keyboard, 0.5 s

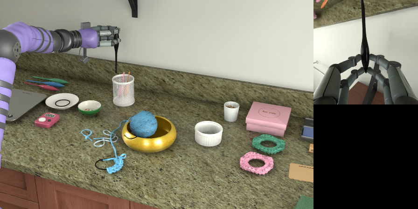R -148 525 1555, 79 10 61, -62 5 79, 14, tips 18 -16 146, 18 14 146, -18 9 146, -18 -10 146. Camera 790, 0 46 89, 100 0 0

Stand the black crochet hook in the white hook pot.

> d1 f1 w7 x14 index 0 0 1 middle 0 1 1 ring 0 1 -1
